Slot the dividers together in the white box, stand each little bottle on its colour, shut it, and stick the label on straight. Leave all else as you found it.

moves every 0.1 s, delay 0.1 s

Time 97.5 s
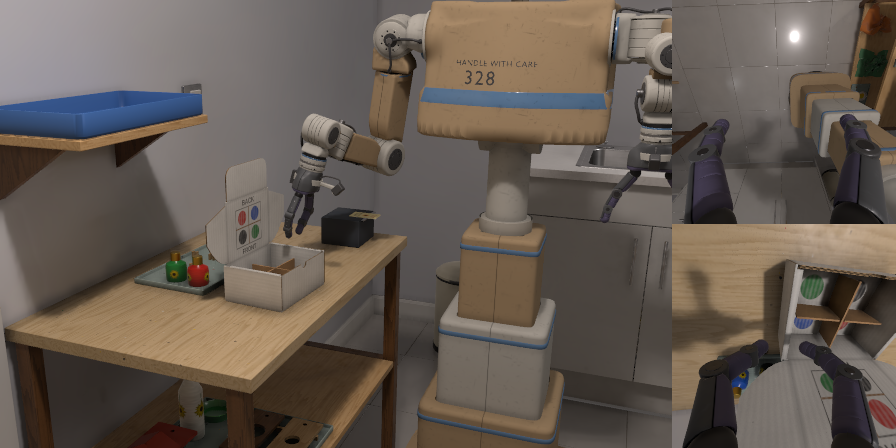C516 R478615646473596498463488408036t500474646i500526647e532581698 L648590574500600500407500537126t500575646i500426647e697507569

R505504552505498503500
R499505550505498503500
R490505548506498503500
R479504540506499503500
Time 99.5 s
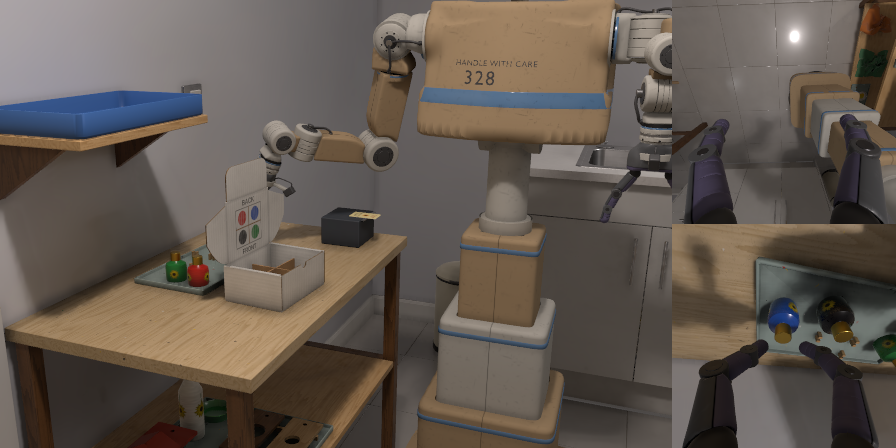C516 R444622684461591512471500404036t500473646i500526647e528579705 L647590574500600500407500537126t500575646i500426647e697507569

R497509501
R499504501
hold
R501499501
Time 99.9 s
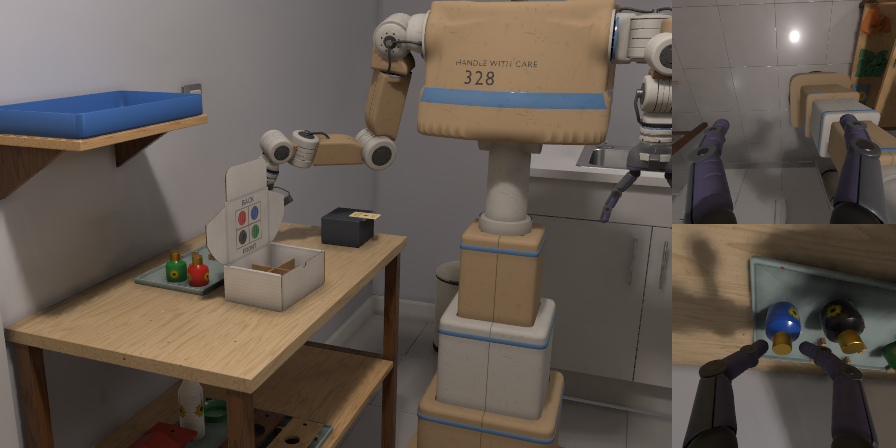C516 R442627685462592512470500405036t500473646i500526647e527579706 L647590574500600500407500537126t500575646i500426647e697507569

Rt500505500i500495500
hold
Rt500505500i500495500
Rt500505500i500495500
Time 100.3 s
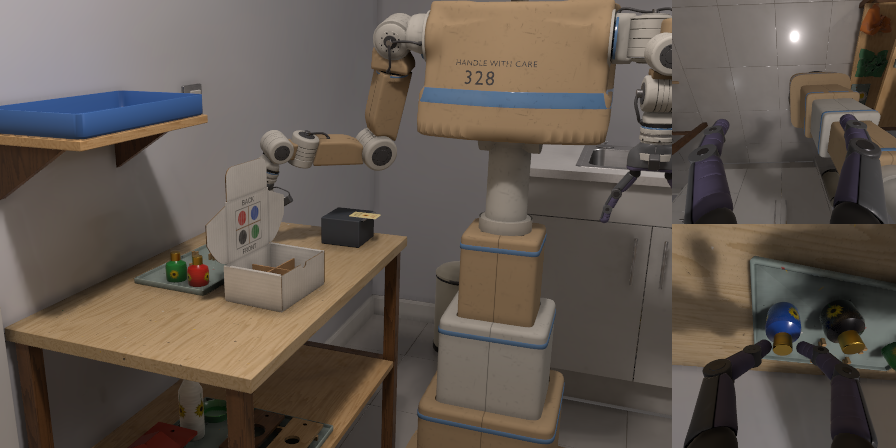C516 R443627685462591512470500405028t500478646i500522647e527579706 L647590574500600500407500537126t500575646i500426647e697507569

Rt500505500i500495500
Rt500505500i500495500
Rt500499500i500495500
Rt500505498i500492497
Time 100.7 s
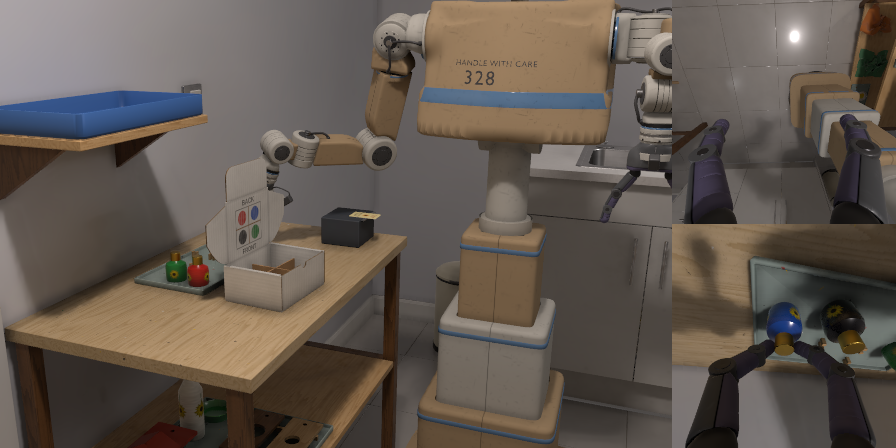C516 R443627685462591512470500405019t500482646i500518647e527579706 L647590574500600500407500537126t500575646i500426647e697507569

Rt500512495i500484493
Rt500518492i500478489
R501498501t500517493
R501492501i500478490
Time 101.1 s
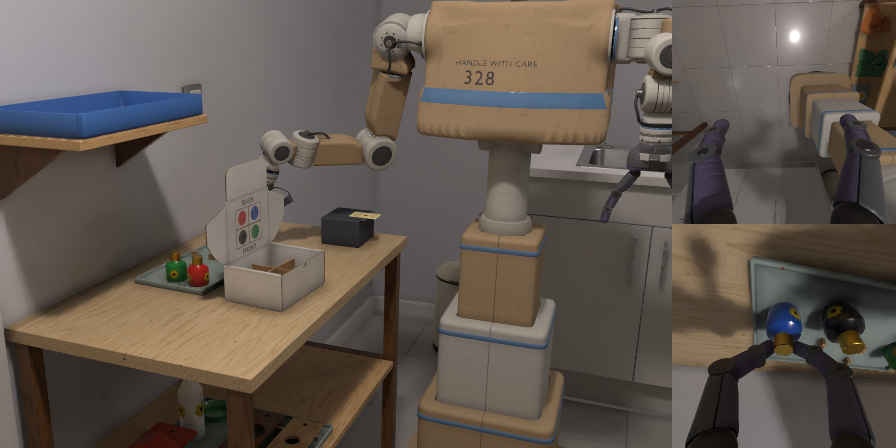C516 R443627685462591512470500405016t500483645i500515646e527579706 L647590574500600500407500537126t500575646i500426647e697507569

R500487500
R500485500
R501485501
R501491501
